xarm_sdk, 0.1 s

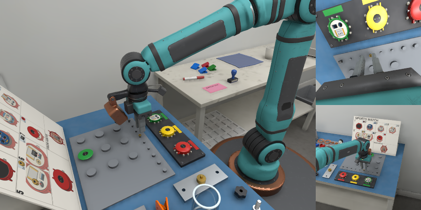R 610 -51 849, 0 -1 -100, -20 98 -1, 21. Camera 707 527 1302, -23 -82 -53, -96 29 -3
arm.set_servo_cartesian([609.6, -51.0, 849.0, -179.6, -0.2, -168.6])
arm.set_gripper_position(163)

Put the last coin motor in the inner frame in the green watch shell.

arm.set_servo_cartesian([615.1, -43.9, 832.5, -179.8, 0.0, -168.6])
